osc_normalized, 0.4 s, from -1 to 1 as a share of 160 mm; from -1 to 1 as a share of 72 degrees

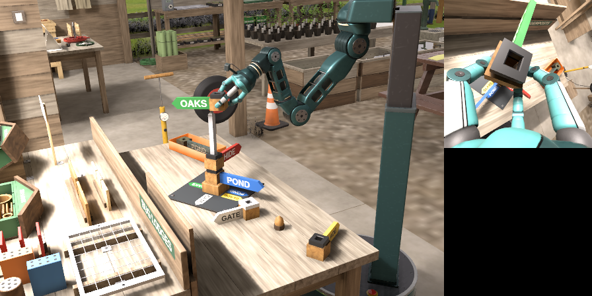R 520 292 403, 74 4 -68, 6 -100 1, 49, tips 0 -59 155, 16 9 156, -17 10 156. Base. Camera -89 1878 892, 34 -86 -38, -94 -35 -5

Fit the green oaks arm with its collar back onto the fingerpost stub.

[0.220, -0.142, -0.019, 0.005, 0.002, -0.186, 0.55, 0.000, 0.000, 0.000, 0.000, 0.000, 0.000, 0.000, 0.000, 0.000, 0.000, 0.000, 0.000]
